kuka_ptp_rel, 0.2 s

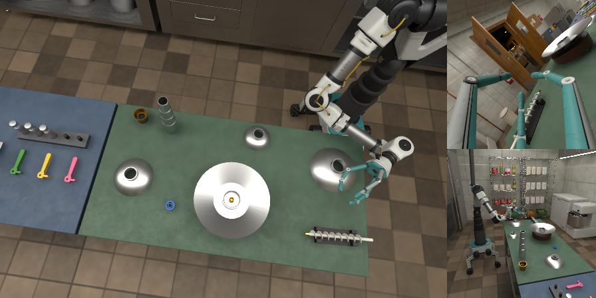R joints 29 31 -56 99 -54 -103 -104, 618 -342 173, 62 -79 3, -19 -18 -96, 52, tips 0 -33 199, 28 16 200, -28 16 200. Torso joints 313. Base. Camera 795 -833 1105, -35 5 -93, 2 100 5

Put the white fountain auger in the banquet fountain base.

PTP_REL {A1 0.78, A2 -7.57, A3 6.46, A4 -6.94, A5 -1.18, A6 0.87, A7 2.32}
GRIP(52.5)
